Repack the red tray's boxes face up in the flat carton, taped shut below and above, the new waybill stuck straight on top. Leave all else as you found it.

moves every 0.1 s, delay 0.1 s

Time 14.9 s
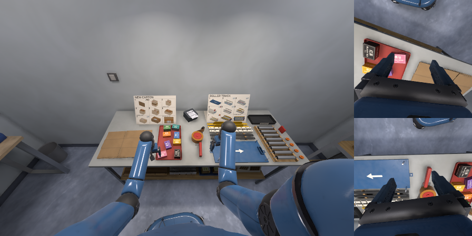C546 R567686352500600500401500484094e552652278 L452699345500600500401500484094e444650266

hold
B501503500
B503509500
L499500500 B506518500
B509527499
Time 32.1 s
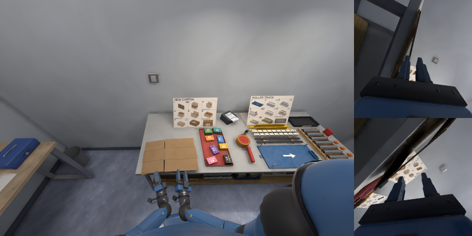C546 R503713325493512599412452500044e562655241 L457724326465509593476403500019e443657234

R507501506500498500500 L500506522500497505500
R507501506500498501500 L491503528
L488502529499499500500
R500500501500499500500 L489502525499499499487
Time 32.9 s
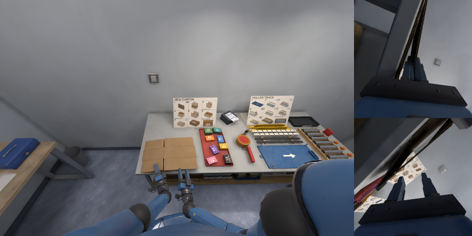C546 R506713328489512599413451496044e564655237 L454726341461506592482402499007e458651258

L499498500500500496500
R500499499 L497494500500500492500
L497492499500500490500
L497491499500500490500
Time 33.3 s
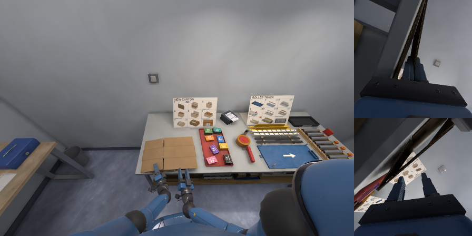C546 R505713328489512599413451496044e563654237 L453725341461508592477403499007e452654250

L497491499500500490500
L494489499501500486500
L491484499501500480500
L488481499501500476500
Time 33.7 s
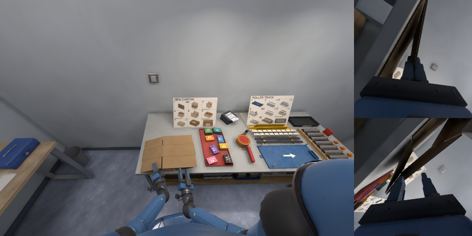C546 R505713328489512599413451496044e564654237 L452720341463514592461408498007e444657238

L485480499501500474500
R499500503 L483482499501500473500
R499501508 L481484499501499473500
R498502517 L485489499501499479500
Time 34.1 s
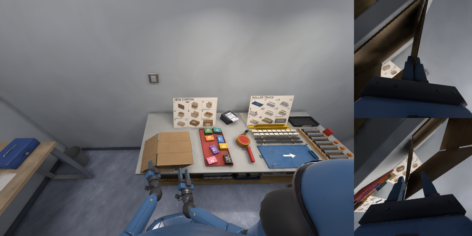C546 R505713328489512599413451496044e563655237 L446712341471525592430428498007e437657223

R497504527 L492496499
R497504531 L498500500
R497504529
R498503521499500500460
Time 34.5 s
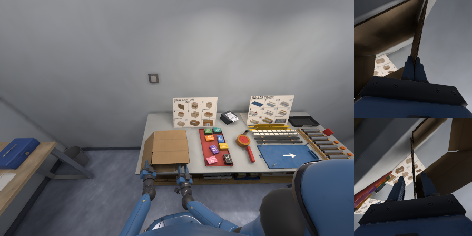C546 R504714338489512599413451496044e556656239 L442708341475529593419442496007e436656218

R499501509500500500460
R500500502500500500460
R500499500500500500460
R500499500500500500473
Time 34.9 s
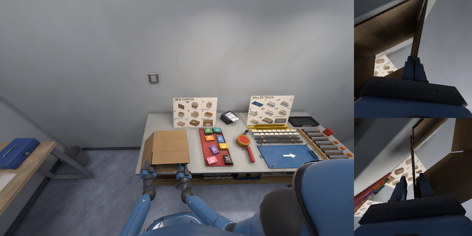C546 R504715344489512599413451496027e552656242 L442708341475529593419442496007e436656218

hold
L500502500499500499500
L500502500
R502502500499501497500
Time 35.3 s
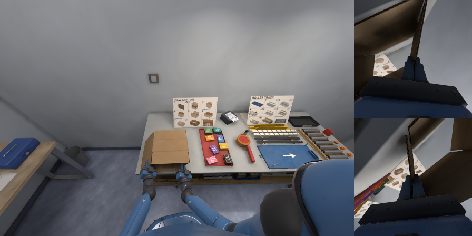C546 R503715344488511599414449495009e553656242 L442708341475528593418443496007e436656218

hold
hold
R502489500498501493500 L499494500497500494500
R502475501495500489500 L497485501495499487500
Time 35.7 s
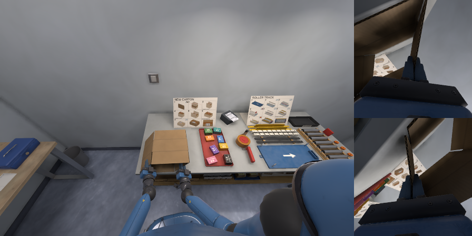C546 R503715344488512599414449496008e553656242 L442708341475529593418443496007e436656218

R502468500495500488500 L497480501494499485500
R502468499496500488500 L498478500495499486500
R502468501497499485500 L498479501496498484500
R502470503497499482500 L498482501497498482500
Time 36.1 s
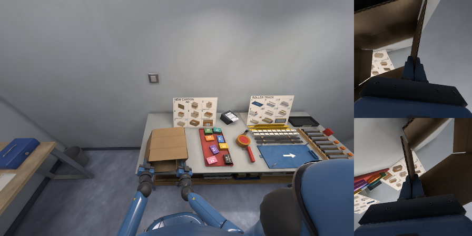C546 R504702344490521597408462499007e559655234 L441700341482540590408462499007e436655213

R502471503498499481500 L499484501497497481500
R502472503498498481500 L499485501497497480500
R503474503497497480500 L500487501496497480500
R504476504497497480500 L502489500496496481500
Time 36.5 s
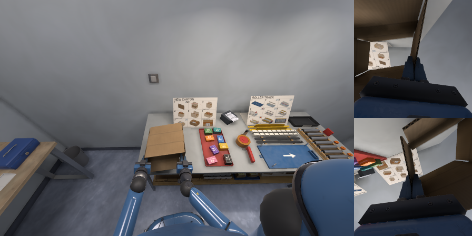C546 R505690345494529596401488497007e561654232 L441693341492549587401489497007e438655211

R504476505497497481500 L502490500496496481500
R503476505497496481500 L502491501496496481500
R503479506497496481500 L503493501495496481500
R503481507497496481500 L504495500495495481500
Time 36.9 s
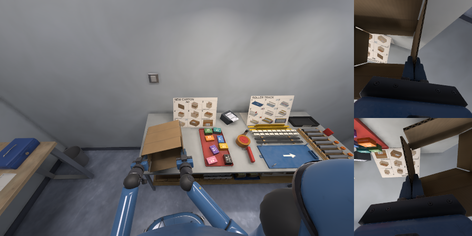C546 R506679347498536593402517491007e560654232 L441689341502555584402517492007e440655212

R503481507497495481500 L504496499495495481500
R504482507496494481500 L504496499495495480500
R504484507496494481500 L505498499494494481500
R503485508496493481500 L506499499494493481500
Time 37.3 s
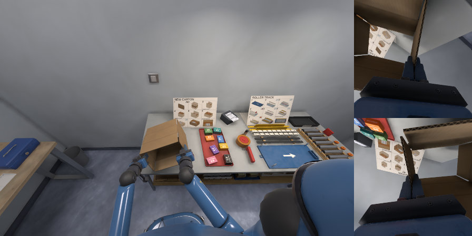C546 R508671350502543590411543482007e557655235 L443687341513559580411543483007e441655214

R504486509496493482500 L507500499494493481500
R504486510495492481500 L508500498493493480500
R505485515492488475500 L512502497491489475500
R506484520490484469500 L516504495489484469500
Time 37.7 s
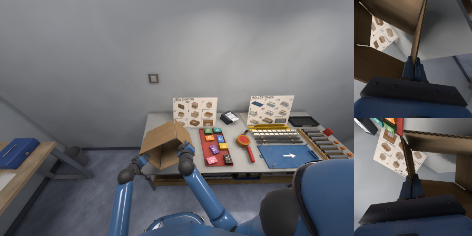C546 R510665354506550587430564469007e552656240 L446687341521561576430564469007e441656216

R506486523489481467500 L519505494488481466500
R506489524487480468500 L521505494487481468500
R506488525486484477500 L524498494486485476500
R507485526486489487500 L525488495485490486500
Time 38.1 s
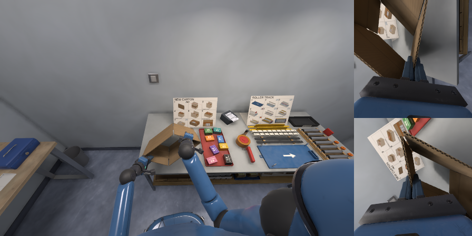C546 R512659363510561579476578442007e543657254 L454690338531562572477578442007e441656216

R507483530483494494500 L529479497483495493500
R508484534480498498500 L534474498480499497500
R508491537478500499500 L537473499478501498500
R507499538477500499500 L538475500477501498500
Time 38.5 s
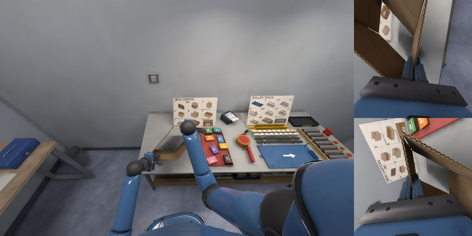C546 R515652377512578562492563422007e534651279 L467682336532576556492562422007e439657226

R504507535477500500500 L538479500478501499500
R501514531478500500500 L537483500479501499500
R498520525480500500500 L535487500480500499500
R494524521482500500500 L531491500482500499500
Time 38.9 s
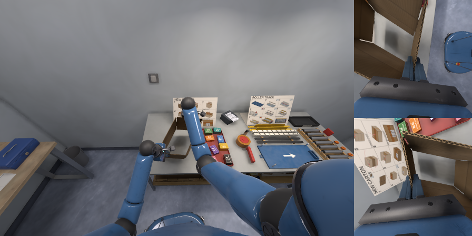C546 R517655392513594531492532406007e530635304 L483673335534590528493532405007e445655249

R490526516485500500500 L526495501485501498500
R486525512487500500500 L522497501487501498500
R486522507490500500500 L516498501490500499500
R488518504493500501500 L511500500493500499500
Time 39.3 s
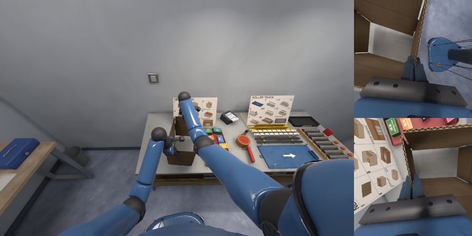C546 R514666400514599507492508401007e526619319 L495671336535594504492508401007e451649264

R493513500496500501500 L506502499496500499500
R497508498 L503503498
R499507498 L501504498
R499505498 L500503498500500498500
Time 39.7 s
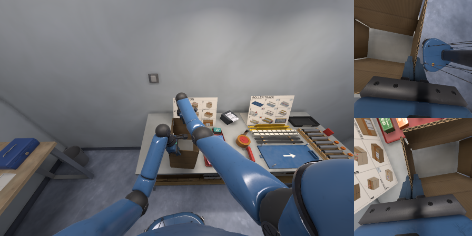C546 R511672401514599499492501400007e524611324 L498672336535594497492500400007e453648268

L500502499
R499501500500500501500
hold
R500500500499500502500
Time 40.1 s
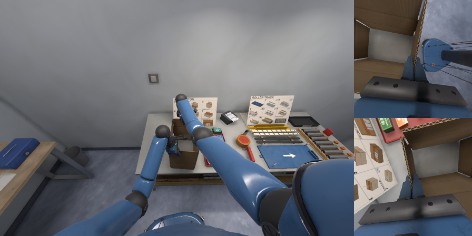C546 R511674401515599500492501400007e524611324 L498673336535594497492500400007e453648267

L500499500
hold
hold
hold
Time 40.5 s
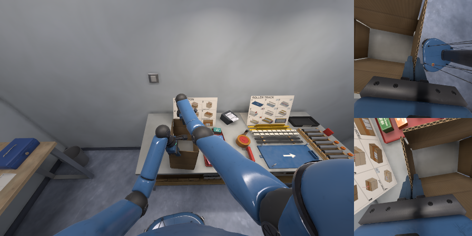C546 R511674401514599499492500400007e524610325 L498673336535594497492500400007e453648267

hold
R499499499
hold
R499499499
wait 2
R499500499500500501510
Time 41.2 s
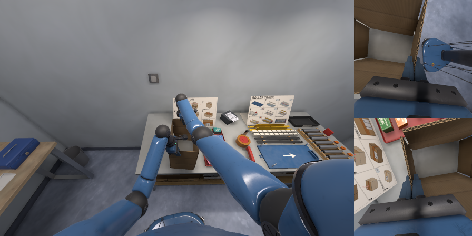C546 R511674401514599499492500400007e524611324 L498673336535594497492500400007e453648267

R499500499500500501509
hold
hold
hold
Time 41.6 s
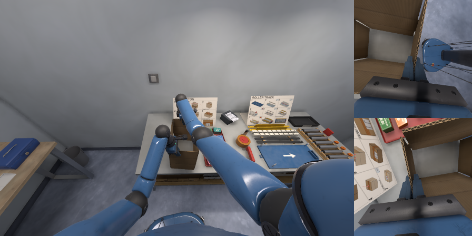C546 R510674400515599499492500400015e524611324 L498673336536593497492500400007e453648267

hold
R505495500500500505525
R514487501501499516500
R522481500502499524500
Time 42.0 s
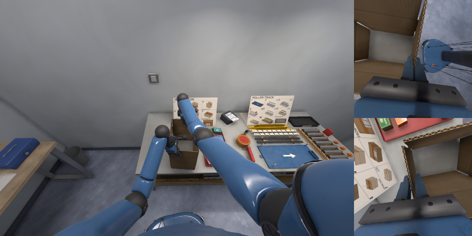C546 R512672401508600499492500400016e526612324 L499673336537593497492500400007e453648267

R521481495502499522500 L501499499500500501500
R511489485500499512500
R501497477499500504500
R496503473
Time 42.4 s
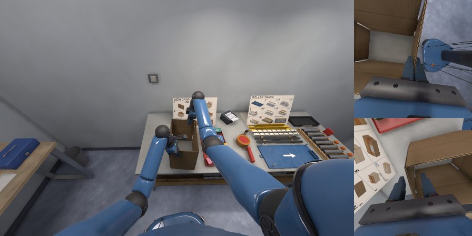C546 R518666396483598501494500400042e536623319 L498673336535593497492500400007e452648267

R495506473500500500500 L498500500
R497512472
R499517473
R500522476
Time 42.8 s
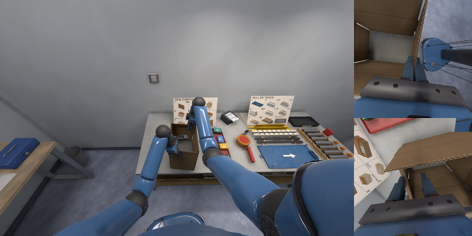C546 R518669385483598502494501400042e539633309 L499673335535594496491499400007e454648268

R500524481
R499523487
R499520491
R499516495
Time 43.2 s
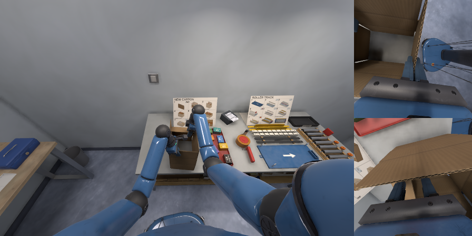C546 R517678378482598502494501400042e538640301 L498673336535594497492500400007e453648268

R500510498 L500500501500500499513
R500506499
R500505499 L501499501
hold
